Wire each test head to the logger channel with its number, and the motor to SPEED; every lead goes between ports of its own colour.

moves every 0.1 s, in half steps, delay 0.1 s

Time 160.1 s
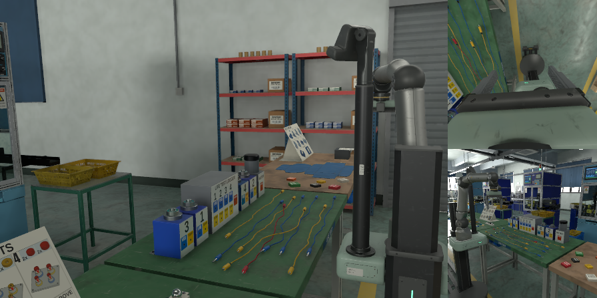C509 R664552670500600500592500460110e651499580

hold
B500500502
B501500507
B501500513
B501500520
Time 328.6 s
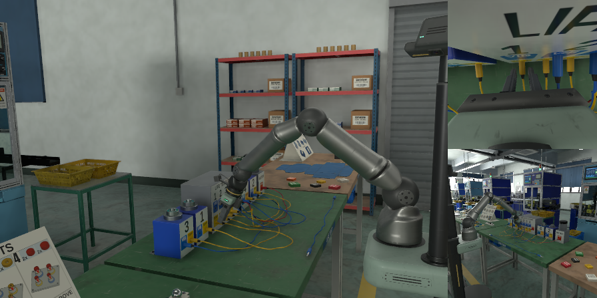C509 R495634645461591516537500593024e575531588

R547448462497466501500
R559464456498462499500
R564482449498462499500
R565492446498462499500
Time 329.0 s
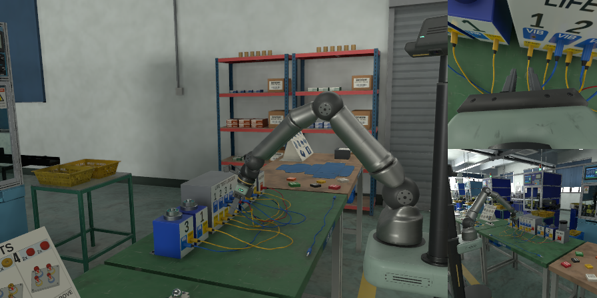C509 R506624636458591505512501599024e589519591

R569496447498462499500
R569498447496462498500e552470506
R569500447496462498500e548474501
R569500447498464499500
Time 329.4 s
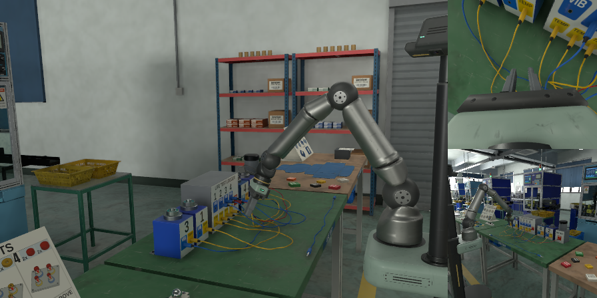C509 R521623624459591491483502599024e602511594

R571500448498464499500
R572500446496462498500
R569500447496462498500
R571500448498462499500
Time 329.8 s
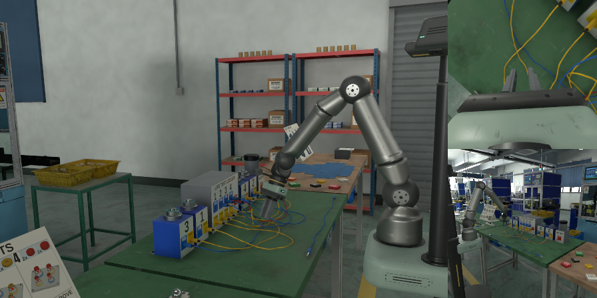C509 R537623612464591479456504590024e612506594

R572502446498462499500
R572504446498462499500
R571504448499462497500
R572510451499462497500
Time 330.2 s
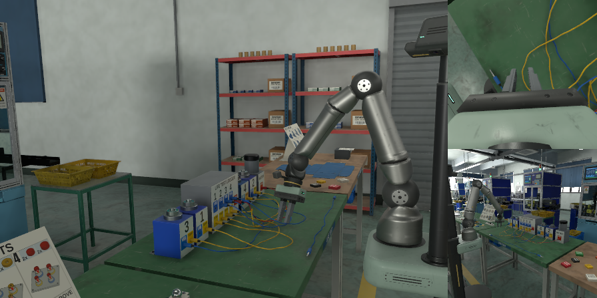C509 R553624601472591468432504573024e621502592

R569518452499462497500
R561536457497462497500
R551552464496462498500
R536560477498470499500
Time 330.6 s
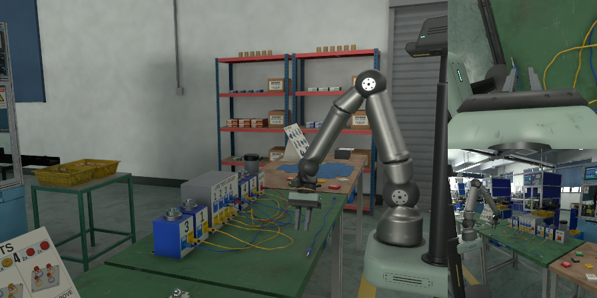C509 R568630590484590461414506550024e624501590

R524558486501478498500
R512536492501486498500
R503512497
hold
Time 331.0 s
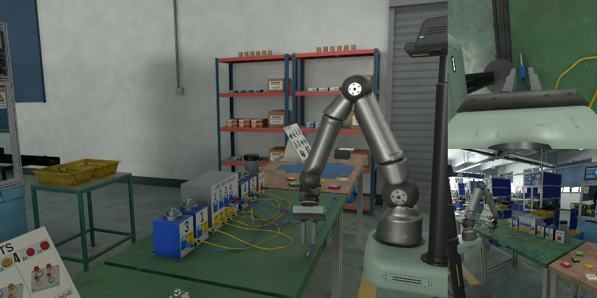C509 R572640588490590458407507537024e614505596

hold
hold
hold
R502516501
R502530501e470514513
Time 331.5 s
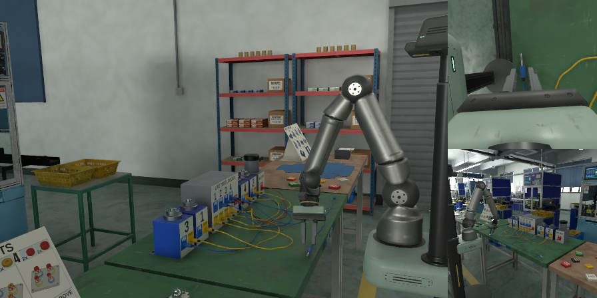C509 R572640588490591459407507537024e614505596

R502532501e470516513
R503526499e476514514
R503514499
hold
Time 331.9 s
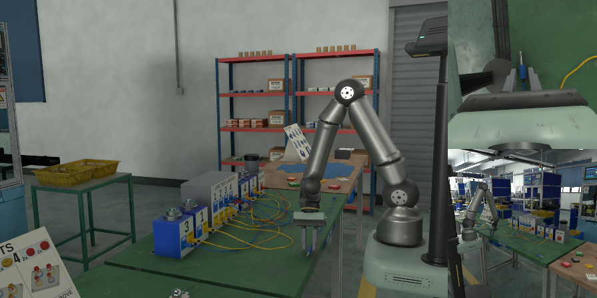C509 R573646588490590459407507537024e608508599

hold
R499500502500500500476
hold
R500500500
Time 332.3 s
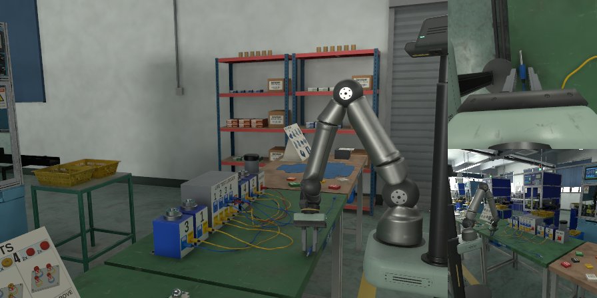C509 R573647588490591459407507537015e608509599

hold
hold
hold
R493470501500506500500
R488440503499514502500
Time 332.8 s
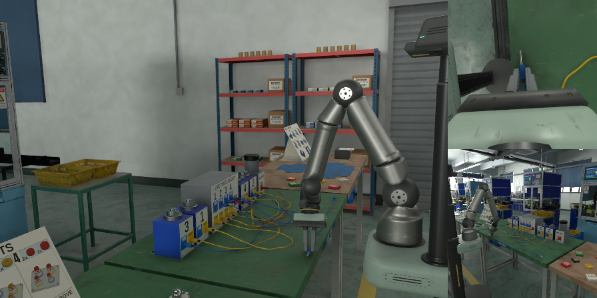C509 R573646588490590459408507538012e608509599

R481426505501524503500
R469428506500532500500
R452440509500536500500
R437454514501538503500
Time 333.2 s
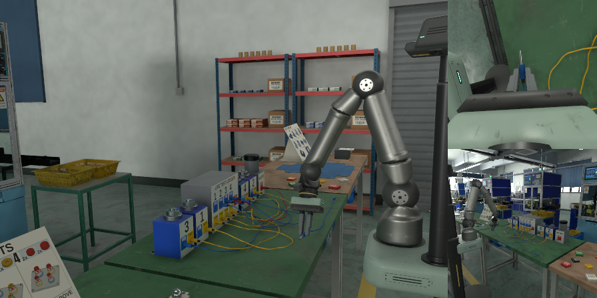C509 R567630589481591462417506556012e622502591

R426468515501538503500
R421480515500538500500
R418490518502538501500
R418496518501538503500
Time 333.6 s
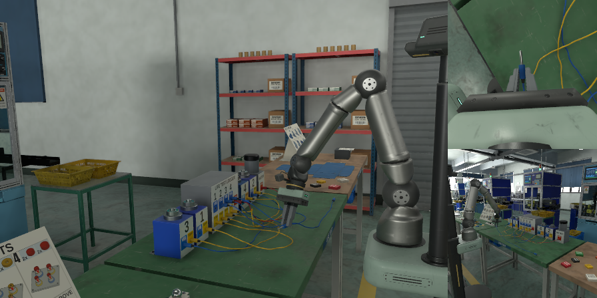C509 R550624592471591470437505577012e623501588

R420498517501538503500
R419500519502538501500
R419500519502538501500
R419500519502538501500
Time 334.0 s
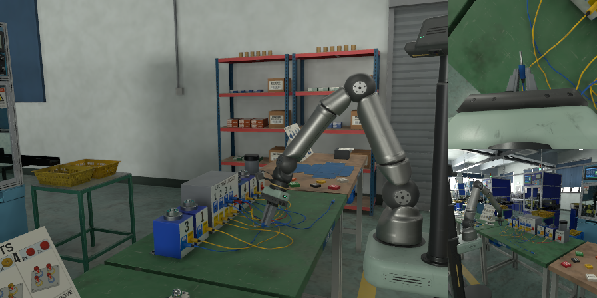C509 R532624597463591481462504592012e614504588

R419498519502538501500
R420500517504538502500
R420502517504538502500e446526459
R421504520502538501500e442532453
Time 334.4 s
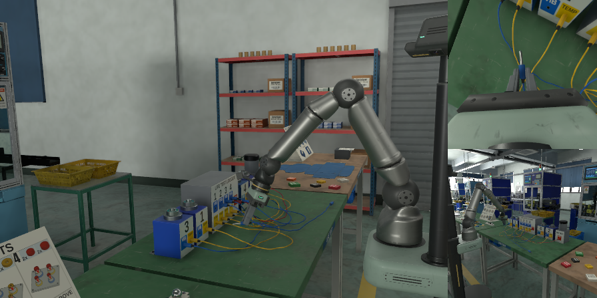C509 R514624601459591494490502599012e604508584

R421510520502538501500
R426518520502538501500
R434532517502538501500
R443546514502538501500
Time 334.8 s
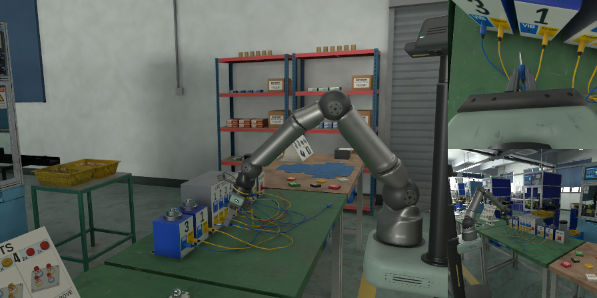C509 R497627605459591507519501598012e590517574

R452550516502532501500
R460544515502524501500
R478526510500514500500
hold
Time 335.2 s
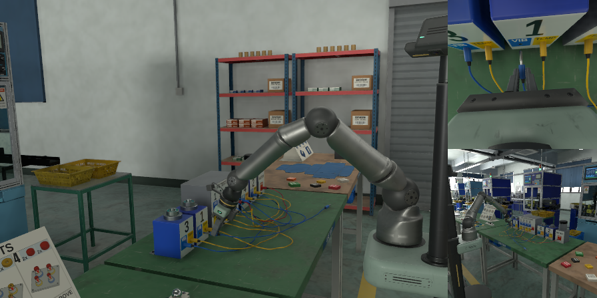C509 R487637608461591517539500592012e577530566

R502500501
hold
R499500502
R493500506
R485500509
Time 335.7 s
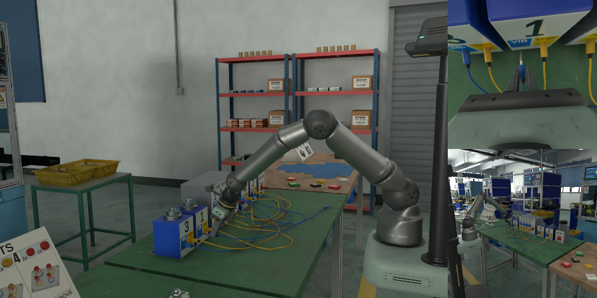C509 R487637608461591517540500592012e576531565

R482500507
R482500507
R481500509
R481500509
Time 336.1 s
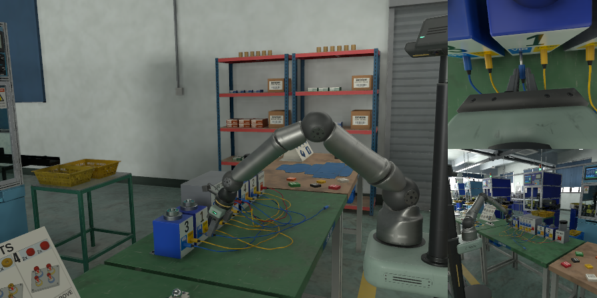C509 R484637610462591517540500592012e574534566

R481500509
R478500510
R478500510503500503500
R475500511
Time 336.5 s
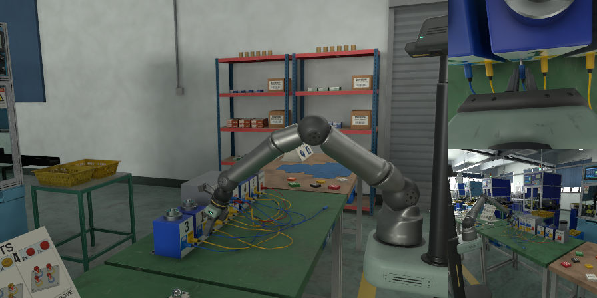C509 R480637611462591516540500592012e571536567

R473500512502500505500
R475500511501500507500
R480500511
R481500509
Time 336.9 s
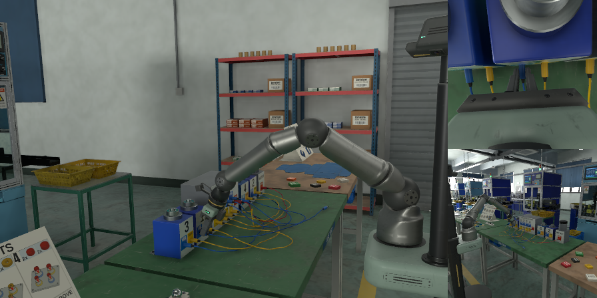C509 R478637612462591517540500592012e570538568

R491500505503500503500
R500500500501500503500
R503500499
R503500499500500500500
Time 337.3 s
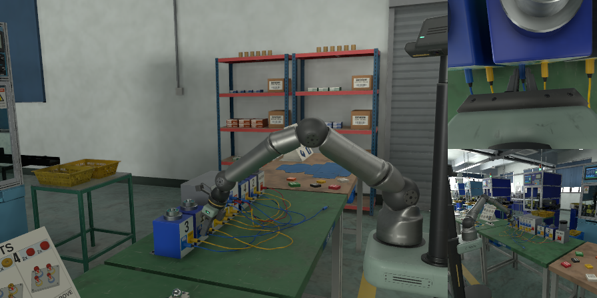C509 R478637612461591517540500592012e570538568

hold
hold
R503500499500500500512
hold
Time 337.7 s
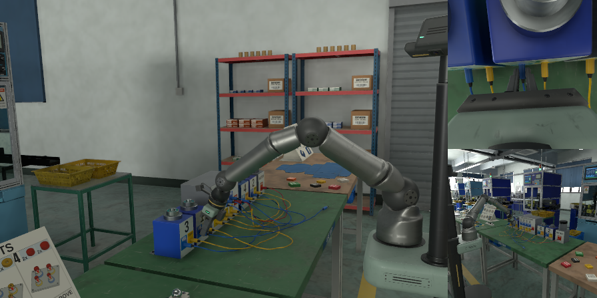C509 R478637612461591517540500592012e570538568

hold
hold
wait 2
R514470502500506500500
R531442509500512500500
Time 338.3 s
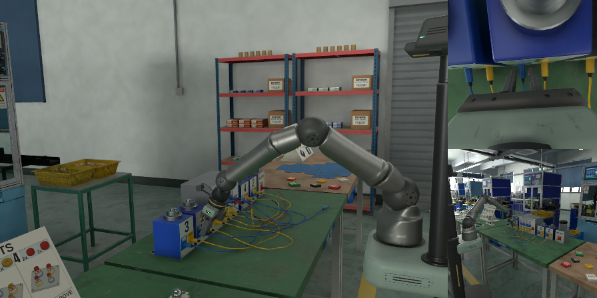C509 R478637612461591517540500592024e571537568

R551438527500520500500e536460477
R569454548500528500500
R579472559500530500500
R585486566501532498500
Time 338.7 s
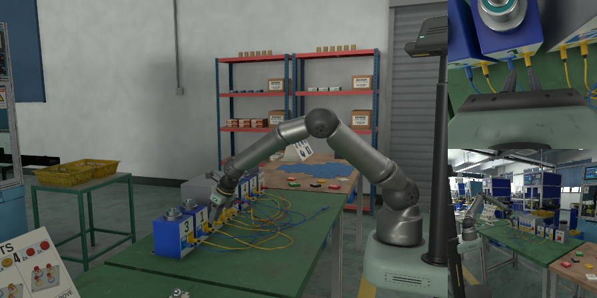C509 R489625618464591522553500585024e578529564

R586496568501532498500
R587500565500532500500
R588500567500532500500
R588500567501532498500e511490500
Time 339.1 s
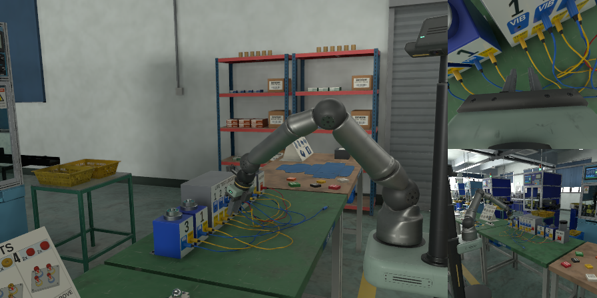C509 R508624633470591530572500569024e584523565

R589500566501532498500
R587500565500532500500
R588500567500532500500
R588500567500532500500
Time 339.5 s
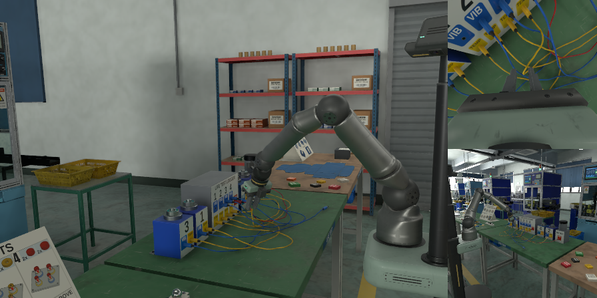C509 R527623647479591537587500550024e587520567

R585500564501532498500
R587500565501532498500
R588502563500532500500e493504521
R589500566500532500500
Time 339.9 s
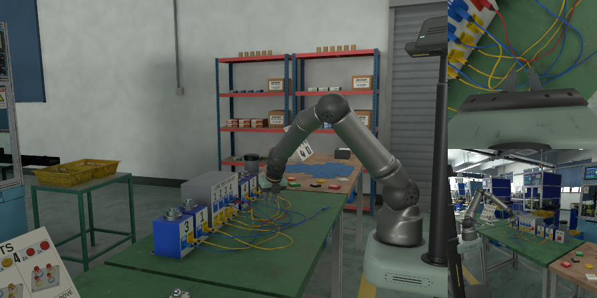C509 R547624662489591541596500527024e587519571

R588500563501532498500
R588500563500532500500
R587500565500532500500
R589500566500532500500
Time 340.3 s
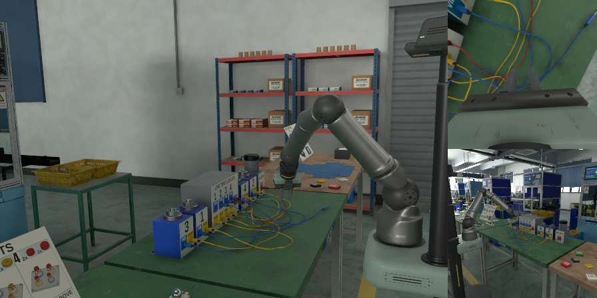C509 R567624676499591542600500503024e586520579

R588500563500532500500
R588500563500532500500
R588500563501532498500
R588502563501532498500e484528556
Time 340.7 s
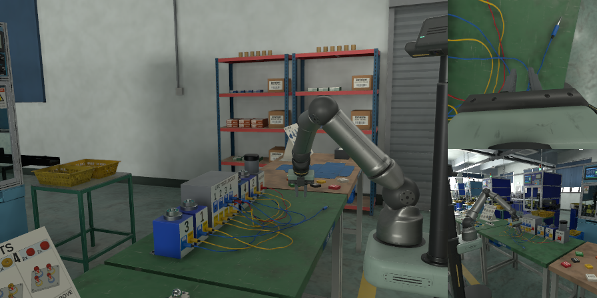C509 R586624691509591541598501478024e584523590

R586506562500532500500e485532563
R585514559500532500500
R579536554500532500500
R565556546500530500500
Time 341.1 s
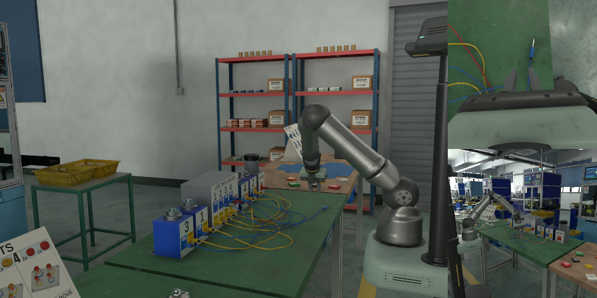C509 R606625705519591537589500454024e581529604

R544564530501524498500
R524558515503516499500
R509536504502508501500
hold
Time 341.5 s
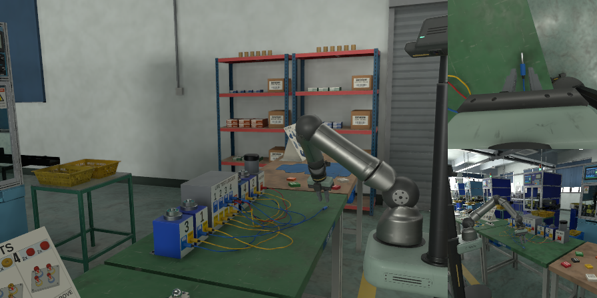C509 R616638712526591533579500439024e578540617

R498500499
hold
hold
hold
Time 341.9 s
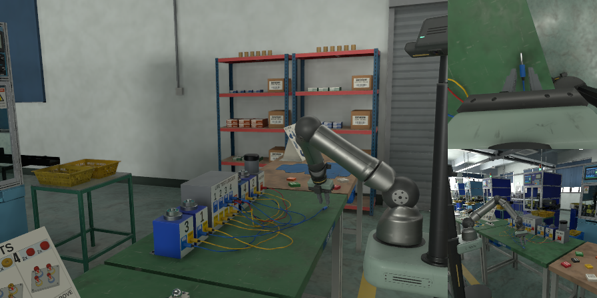C509 R616640712526591533578500438024e578541618

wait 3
R500516500
R500532500
R500534500
R500526500
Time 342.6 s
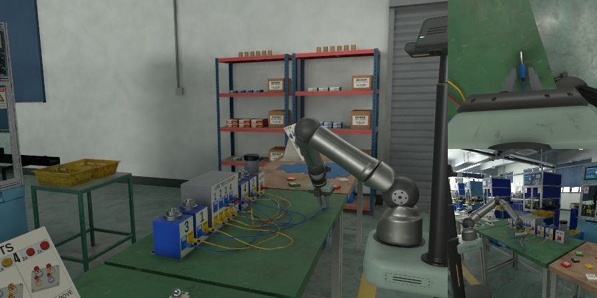C509 R616644712526591533579500438024e578542619

R500514500
hold
hold
R500500500500500500476
hold
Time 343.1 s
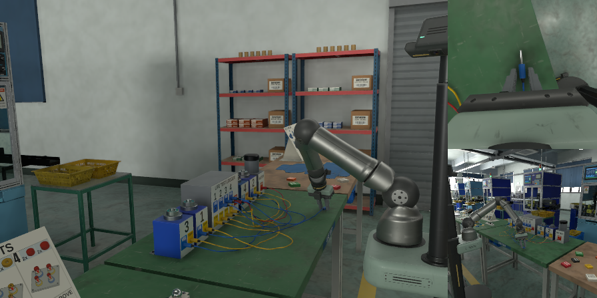C509 R616647712526591533578500438024e577543621

hold
hold
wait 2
R496468498500494500500
R493432497500488500500e511462470
